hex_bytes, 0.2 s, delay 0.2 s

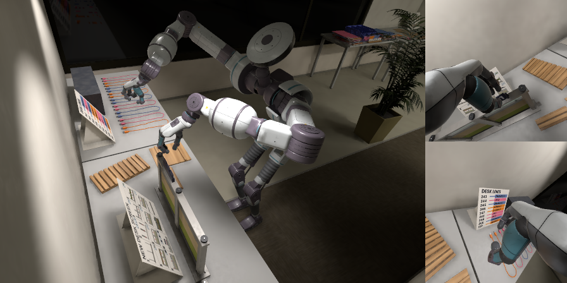R -391 796 1303, 0 100 0, -91 0 41, 24, tips 24 27 134, 25 89 135, 9 54 92. L -130 776 899, -3 100 0, 89 3 45, 18, tips 21 -39 153, 34 -77 155, 9 -78 154. Base. Camera 1150, 5 63 78, 100 -8 0

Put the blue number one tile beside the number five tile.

800800800800800800CAE8008008008008008008008008008659886EF800800800D96800800800800800800800800800800800800
